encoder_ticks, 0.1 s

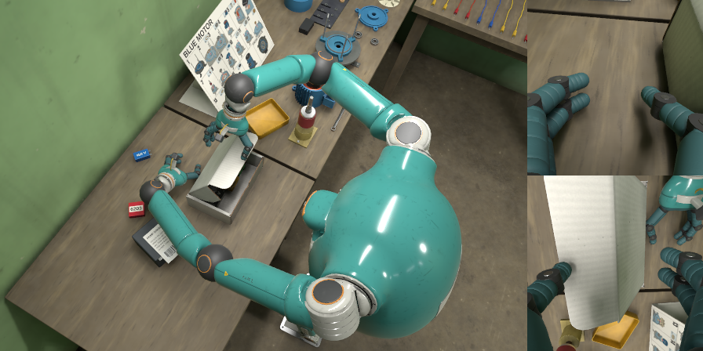R joints 89 43 -48 98 88 -100 67, 475 -52 1044, 7 18 -98, 99 7 8, 90, tips 0 -54 146, 12 53 147, -12 53 147. L joints 72 18 -42 36 105 -60 10, 627 -39 836, 9 -80 -59, -100 -9 -3, 52, tips 0 36 145, 12 -34 147, -12 -34 146. Torso joints 470. Base. Camera 124 471 2086, 19 -42 -89, -88 -48 5
3056,2539,1499,3163,3050,910,2815,90,0,-54,146,12,53,147,-12,53,147,2866,2254,1568,2453,3239,1363,2159,52,0,36,145,12,-34,147,-12,-34,146,470,0,0,2048

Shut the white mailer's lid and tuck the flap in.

3002,2550,1487,3235,3035,932,2852,90,0,-54,146,12,53,146,-12,53,147,2868,2269,1534,2476,3268,1379,2170,53,0,36,145,12,-34,147,-12,-34,146,470,0,0,2048
